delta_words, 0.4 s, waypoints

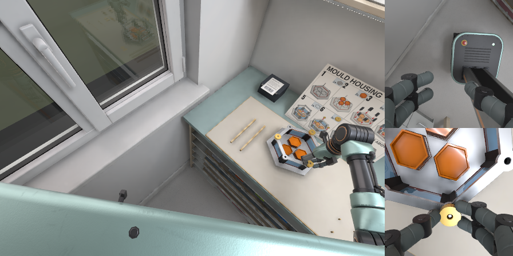R 488 724 266, 0 100 0, 100 0 -6, 17, tips 0 -18 145, 12 16 146, -12 17 146. L -226 719 47, 0 100 0, 99 0 -15, 38, tips 0 28 146, 12 -27 147, -12 -27 147. Base. Camera 826, 0 86 52, 100 0 0

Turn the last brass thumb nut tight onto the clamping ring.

R up 1 cw 53 close 15t500510496i500492497m500491497 L near 1t500500500i500500500m500500500 B500500500
